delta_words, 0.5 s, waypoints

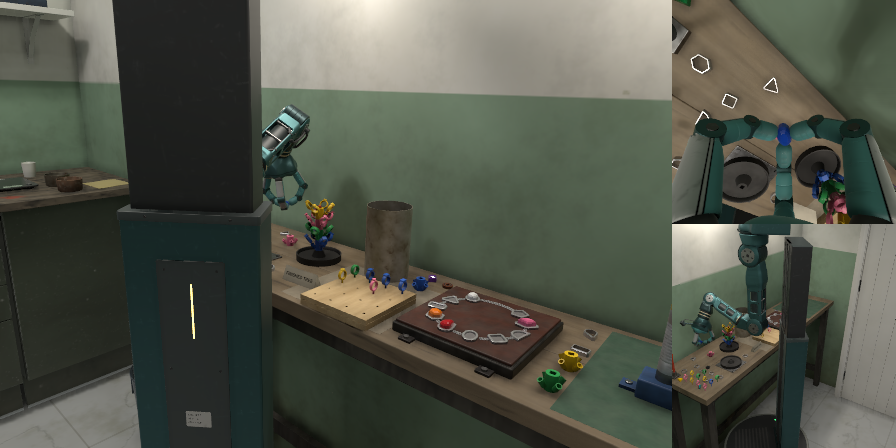R -125 312 1277, 16 98 14, 86 -7 -51, 16, tips 0 -17 136, 14 8 136, -14 8 136. Base. Camera 1254, 1 27 96, 100 -3 0

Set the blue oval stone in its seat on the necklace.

R right 111 up 88 near 38 tipaway 16 ccw 25 tipright 35 close 15t500502499i497497498m503498499 B500500500
